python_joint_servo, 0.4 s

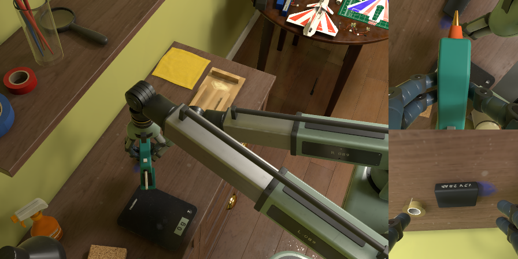R joints -7 79 172 -5 -48 -80, 754 -97 92, 52 0 -85, 0 100 0, 107, tips 0 -63 146, 12 62 147, -12 62 147. L joints -11 97 257 -1 -96 43, 716 41 248, 3 1 -100, -85 -52 -3, 25, tips 0 21 144, 12 -21 146, -12 -21 146. Torso joints 701. Camera 292 623 1299, 25 -55 -80, -90 -44 2
right.servo_j([-0.128, 1.383, 0.172, -0.096, -0.843, -1.396])
right.gripper.move(0.107)
right.move_thumb(0.000, -0.063, 0.146)
right.move_index(0.012, 0.062, 0.147)
right.move_middle(-0.012, 0.062, 0.147)
left.servo_j([-0.199, 1.691, 0.257, -0.018, -1.668, 0.747])
left.gripper.move(0.025)
left.move_thumb(0.000, 0.021, 0.144)
left.move_index(0.012, -0.021, 0.146)
left.move_middle(-0.012, -0.021, 0.146)
torso.move(0.701)

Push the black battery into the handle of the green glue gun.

right.servo_j([-0.132, 1.345, 0.199, -0.100, -0.793, -1.385])
right.gripper.move(0.108)
right.move_thumb(0.000, -0.063, 0.145)
left.servo_j([-0.199, 1.691, 0.257, -0.019, -1.669, 0.747])
left.gripper.move(0.010)
left.move_thumb(0.000, -0.011, 0.127)
left.move_index(0.012, 0.005, 0.135)
left.move_middle(-0.012, 0.005, 0.135)
